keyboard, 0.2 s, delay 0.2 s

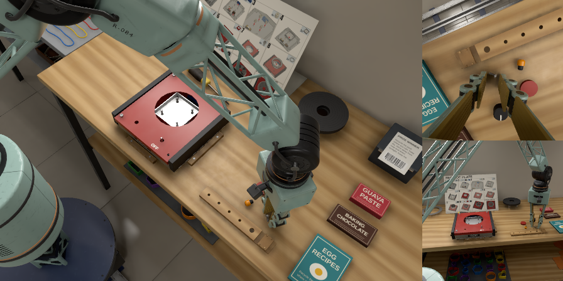R 157 923 376, 1 100 0, -31 0 95, 28. Base. Camera 947, 0 84 55, 100 0 0

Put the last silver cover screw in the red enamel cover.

> r8
